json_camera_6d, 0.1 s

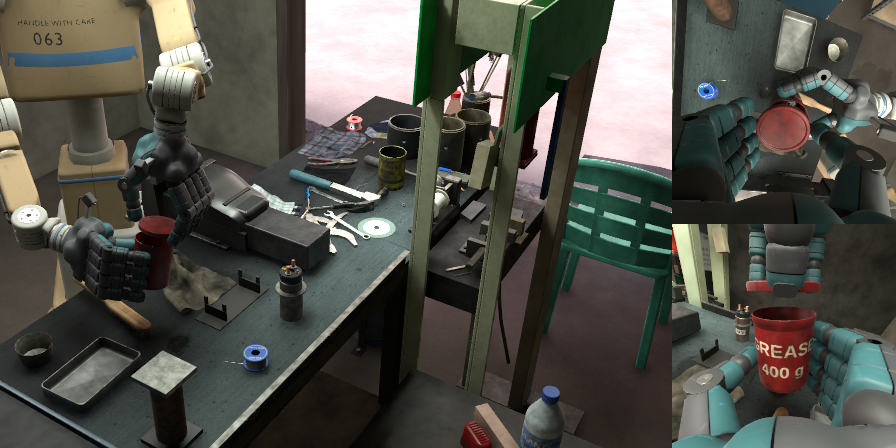R -382 87 1594, 94 30 -16, -25 32 -91, 69, tips 0 -49 180, 43 46 183, 14 46 183, -14 46 183, -43 46 183. L -345 -12 1548, -19 88 43, -95 -28 16, 79, tips 0 53 180, 43 -52 184, 14 -52 184, -14 -52 184, -43 -52 184. Camera 1094, 2 -85 -53
{"right": {"position": [-0.382, 0.087, 1.594], "rotation": [0.223, -0.898, -0.379, -0.254, 0.322, -0.912], "gripper": 0.069, "thumb": [0.000, -0.049, 0.180], "index": [0.043, 0.046, 0.183], "middle": [0.014, 0.046, 0.183], "ring": [-0.014, 0.046, 0.183], "little": [-0.043, 0.046, 0.183]}, "left": {"position": [-0.345, -0.012, 1.548], "rotation": [-0.264, 0.376, -0.888, -0.945, -0.285, 0.161], "gripper": 0.079, "thumb": [0.000, 0.053, 0.180], "index": [0.043, -0.052, 0.184], "middle": [0.014, -0.052, 0.184], "ring": [-0.014, -0.052, 0.184], "little": [-0.043, -0.052, 0.184]}}

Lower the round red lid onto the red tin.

{"right": {"position": [-0.382, 0.087, 1.594], "rotation": [0.224, -0.898, -0.379, -0.254, 0.322, -0.912], "gripper": 0.054, "thumb": [0.000, -0.023, 0.174], "index": [0.043, 0.032, 0.181], "middle": [0.014, 0.032, 0.181], "ring": [-0.014, 0.032, 0.181], "little": [-0.043, 0.033, 0.181]}, "left": {"position": [-0.350, -0.008, 1.546], "rotation": [-0.259, 0.375, -0.890, -0.947, -0.282, 0.157], "gripper": 0.064, "thumb": [0.000, 0.048, 0.180], "index": [0.043, -0.050, 0.184], "middle": [0.014, -0.049, 0.184], "ring": [-0.014, -0.049, 0.184], "little": [-0.043, -0.049, 0.184]}}
